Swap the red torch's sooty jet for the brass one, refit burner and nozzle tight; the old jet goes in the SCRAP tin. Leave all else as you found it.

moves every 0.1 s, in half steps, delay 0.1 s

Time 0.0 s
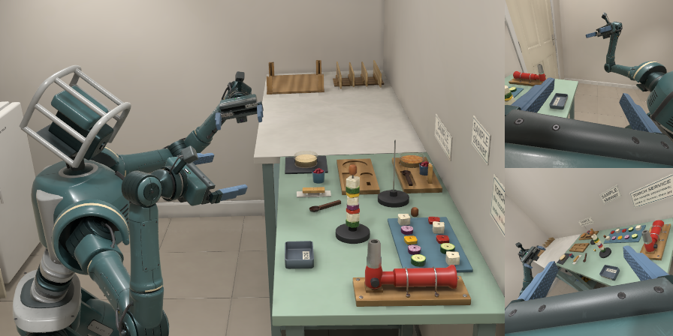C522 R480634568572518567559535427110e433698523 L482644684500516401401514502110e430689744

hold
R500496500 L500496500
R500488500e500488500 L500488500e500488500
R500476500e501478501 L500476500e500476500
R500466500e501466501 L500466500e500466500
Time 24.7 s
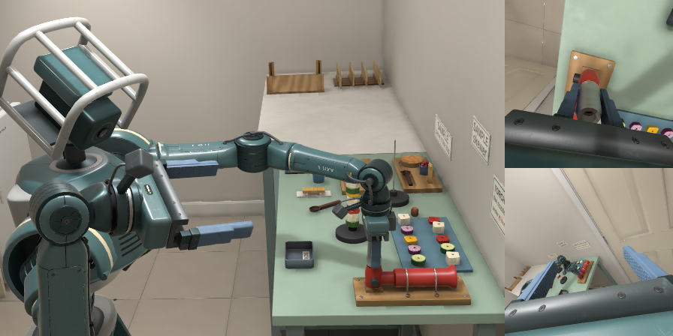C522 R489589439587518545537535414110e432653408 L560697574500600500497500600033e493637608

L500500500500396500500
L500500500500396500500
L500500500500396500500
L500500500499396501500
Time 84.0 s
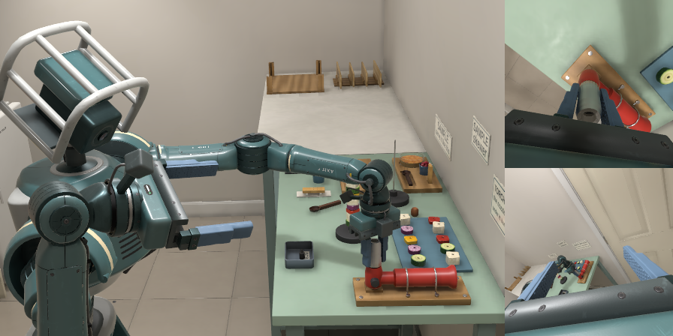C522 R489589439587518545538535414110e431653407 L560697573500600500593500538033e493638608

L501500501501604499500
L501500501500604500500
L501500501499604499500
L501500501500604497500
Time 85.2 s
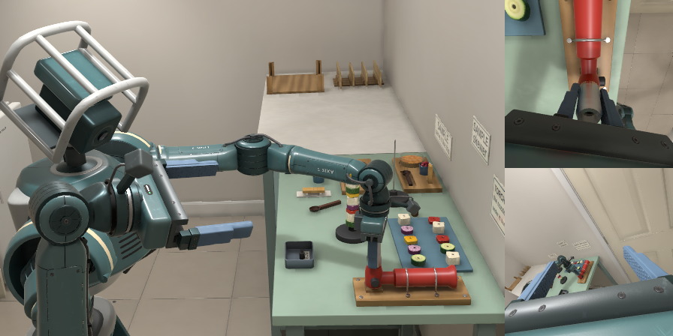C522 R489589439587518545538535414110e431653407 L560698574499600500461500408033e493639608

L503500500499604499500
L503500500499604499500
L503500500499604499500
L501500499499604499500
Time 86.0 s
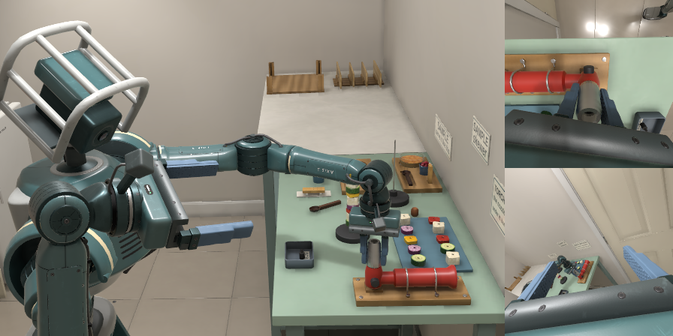C522 R489589439587518545537535414110e431653407 L560698574500600500408500539033e493639608

L501500499500604500500
L500500500499606499500
L500500500499604499500
L500500500500604500500
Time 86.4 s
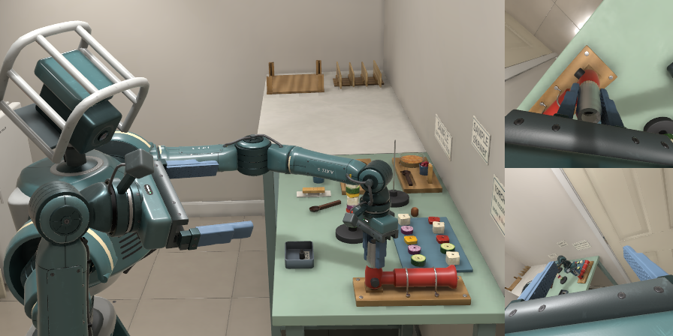C522 R489589439587518545537535414110e431653407 L560698574500600500463500593033e493639608

L500500500500598500500
L500500500500560500500
L500500500500520500500
hold
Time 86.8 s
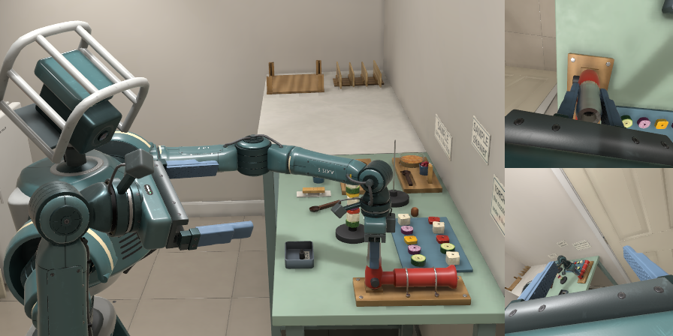C522 R489589439587518545537535414110e431653407 L560698573500600500518500598033e493639608

hold
L500500500500496500510
L500500500500486500508
L500500500500450500500
L500500500500414500500
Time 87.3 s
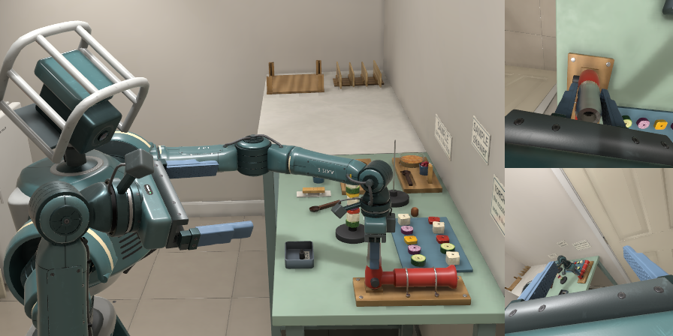C522 R489589439587518545537535414110e431653407 L560698574500600500514500599041e493639608

L500500500500398500500
L500500500500394500500
L500500500500394500500
L500500500500394500500
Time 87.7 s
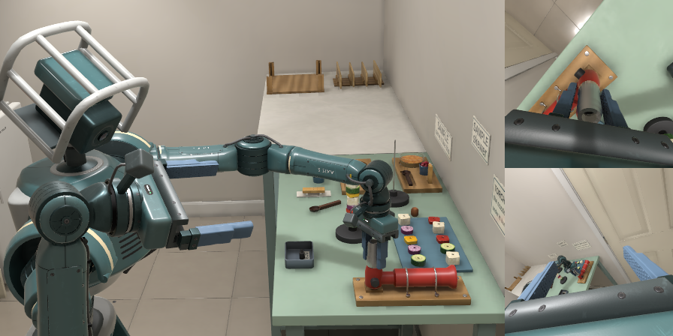C522 R489589439587518545537535414110e431653407 L560698574500600500446500584041e493639608

L500500500500394500500
L500500500500394500500
L500500500500394500500
L500500500500394500500
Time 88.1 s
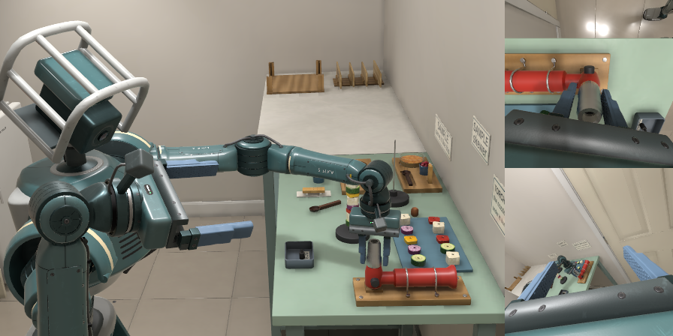C522 R489589439587518545537535414110e431653407 L560698574500600500402500519041e493639608

L500500500500396500500
L500500500500396500500
L500500500500394500500
L500500500500394500500
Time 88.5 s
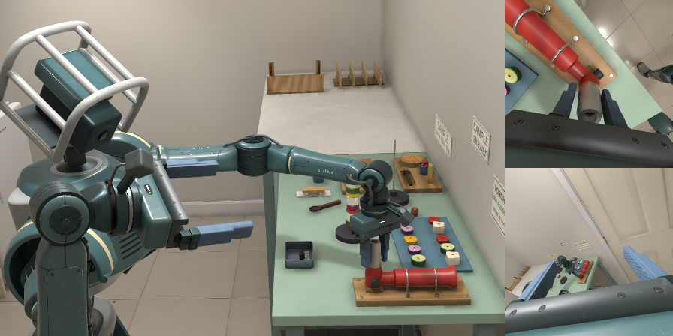C522 R489589439587518545537535414110e431653407 L560698574500600500418500443041e493639608

L500500500500394500500
L500500500500394500500
L500500500500394500500
L500500500500394500500
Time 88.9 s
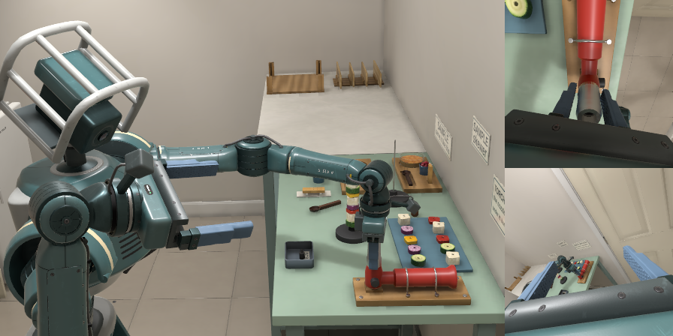C522 R489589439587518545537535414110e431653407 L560698573500600500484500401041e493639608

L500500500500394500500e500494500
L500500500500394500500
L500500500500394500500
L500500500500400500500
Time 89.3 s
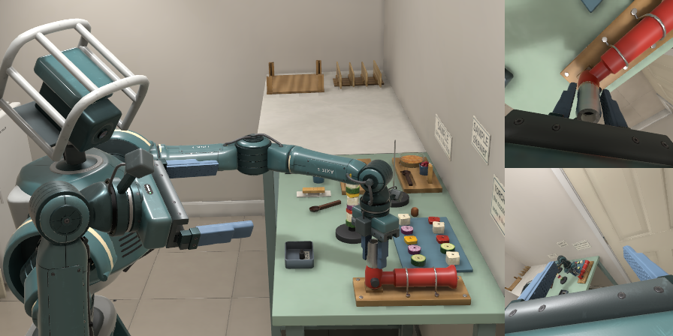C522 R489589439587518545537535414110e432653408 L560698574500600500560500420041e493639608

L500498500500424500500
L500500500500454500460
L500500500500486500500
L500500500500514500500
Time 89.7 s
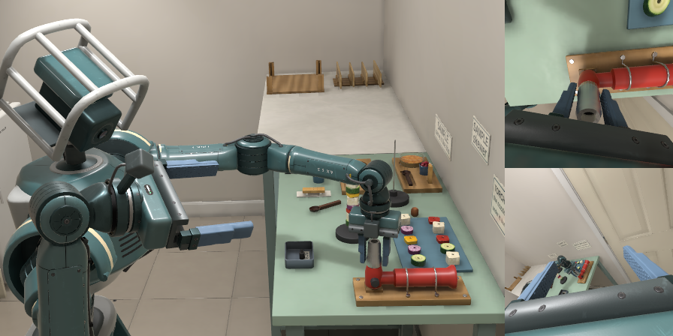C522 R489589439587518545537535414110e432653408 L560698574500600500594500465041e493639608

L501500499500556500500
L501500499500592500500
L500500500500606500500
L500500500500608500500
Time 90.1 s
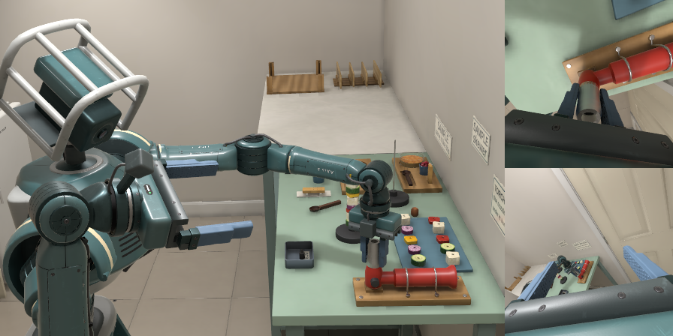C522 R489589439587518545538535414110e432653408 L560698574500600500575500433033e493639608

L500500500500608500500
L500500500500608500500
L500500500500610500500
L500500500500610500500
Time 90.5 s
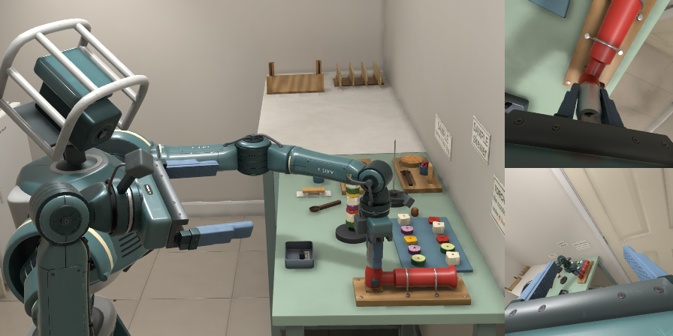C522 R489589439587518545537535414110e432653408 L560698574500600500503500400033e493639608

L500500500499608499500
L500500500499608499500
L501500501500608500500
L501500501500608500500
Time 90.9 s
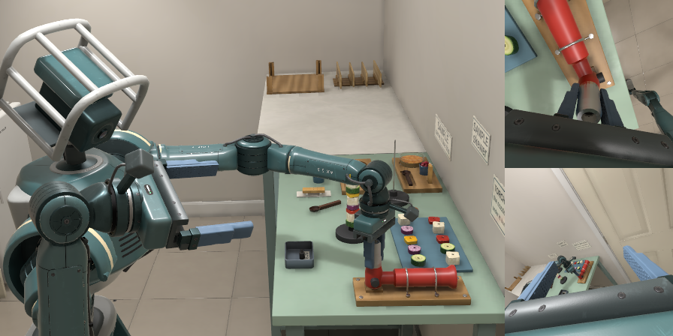C522 R489589439587518545537535414110e432653408 L560698573500600500428500430033e493639608

L501500501500608500500
L501500501500608500500
L501500501500608500500
L501500501500604500500
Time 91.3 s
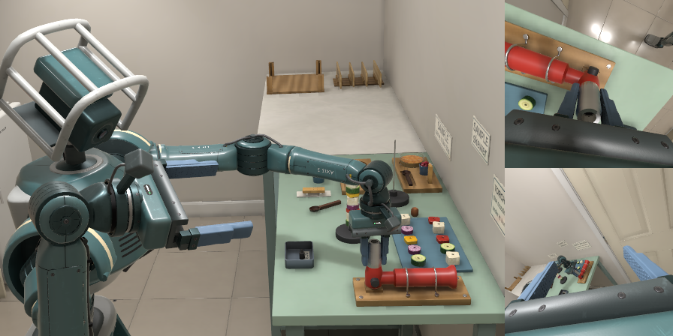C522 R489589439587518545537535414110e432653408 L560698573500600500400500505033e493639608

L501500501499580499500
L501500501499554499500
L501500499500544500500
L501500499501542499500
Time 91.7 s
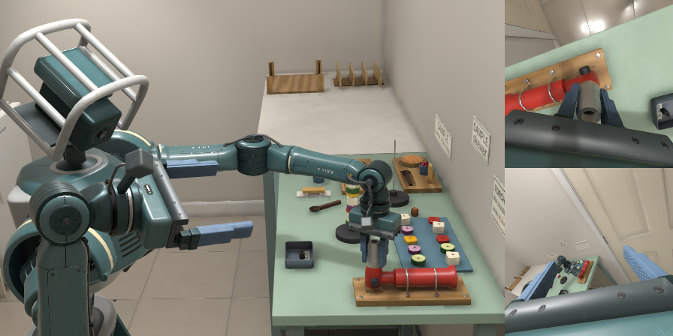C522 R489589439587518545537535414110e432653408 L560698574500600500421500561032e493639608

L500500500501542499500
L500500500500540500500
L500500500500530500500
L500500500500490500500
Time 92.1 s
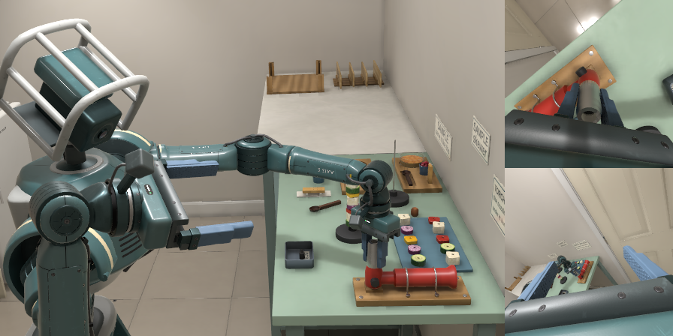C522 R489589439587518545537535414110e432653408 L560698574500600500442500582033e493639608

L500500500
hold
hold
hold
L500500500500498500518
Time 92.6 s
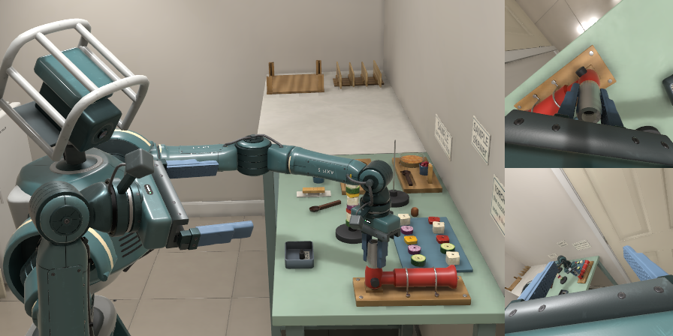C522 R489589439587518545537535414110e432653408 L560698574500600500439500579032e493639608

L500496500500498500528
L500478500
L500456500
L500430500
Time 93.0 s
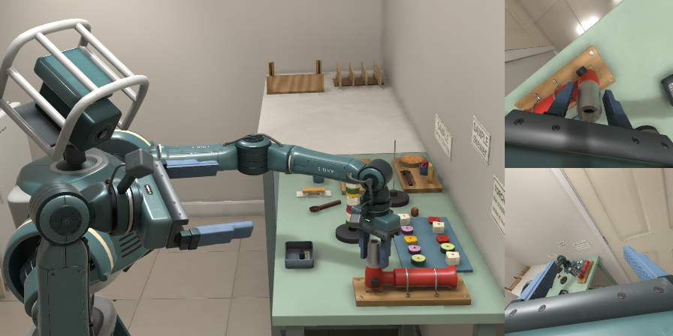C522 R489589439587518545537535414110e432653408 L560696574500600500439500579054e493638608

L497418500499498499500
L494430500494488489500
L490450504490478482500
L484464510486474477500
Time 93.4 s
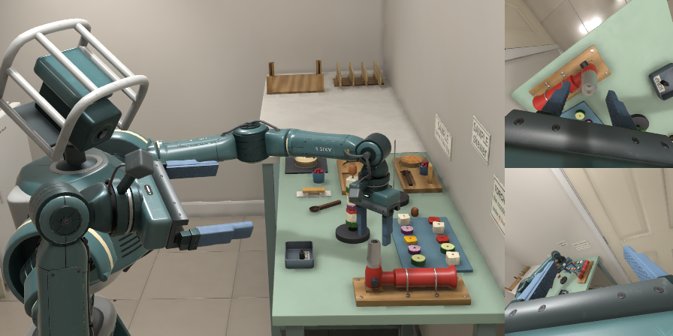C522 R489589439587518545537535414110e432653408 L560681573504600499435504576060e492631612

L479470510484474476500
L475470511486474477500
L472472511484474479500
L472476511482474479500
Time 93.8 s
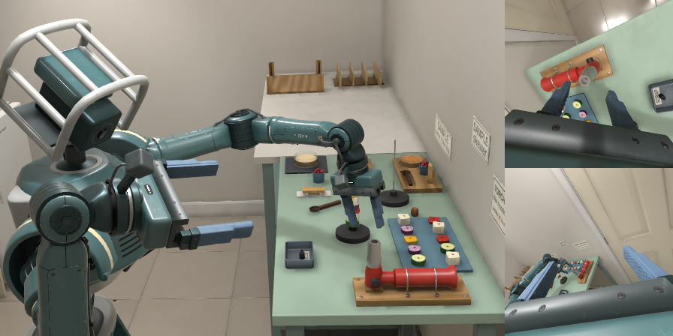C522 R489589439587518545538535414110e432653408 L555673576522597491424523561060e486629629

L470476513480474480500
L470478513479476482500
L470478513477476480500
L472480514479478482500
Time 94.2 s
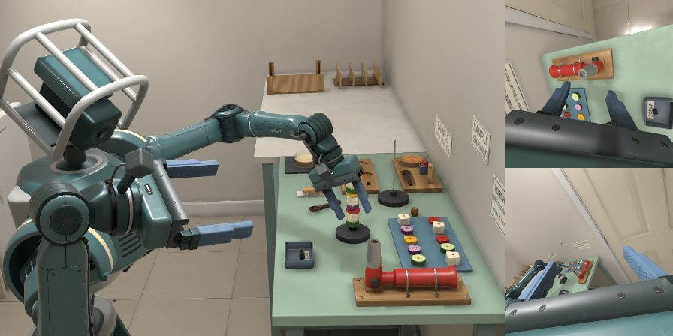C522 R489589439587518545538535414110e432653408 L549668578540590483420543541060e477630643

L473482513480480483500
L484490507487488490500
hold
hold
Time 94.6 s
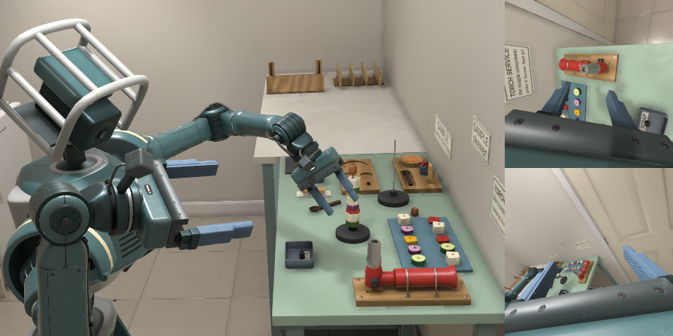C522 R489589439587518545538535414110e432653408 L543664581553582478421558522060e469632652

hold
hold
hold
hold
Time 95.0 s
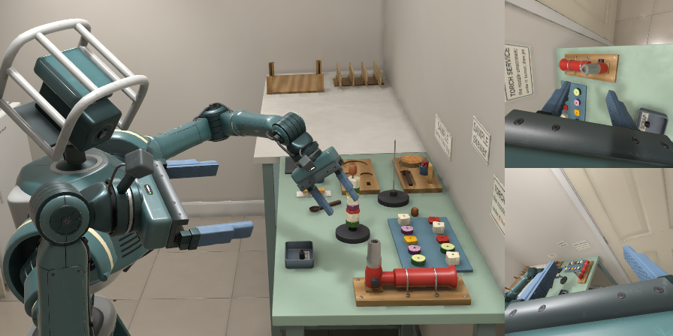C522 R489589439587518545537535414110e432653408 L543664581553582478421557522060e469632652

hold
hold
hold
hold
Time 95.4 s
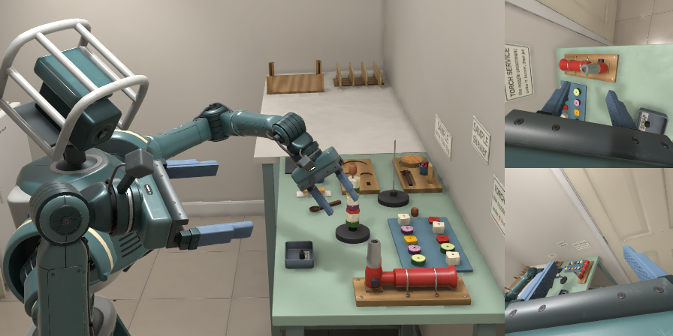C522 R489589439587518545537535414110e432653408 L543664581553582478421557522060e469632652

hold
hold
hold
hold
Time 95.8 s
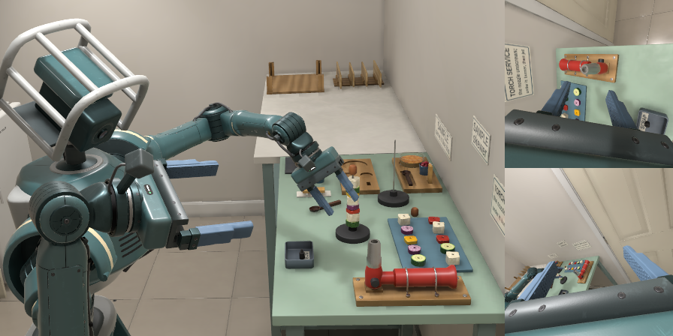C522 R489589439587518545537535414110e432653408 L543664581553582478421557522060e469632652

done
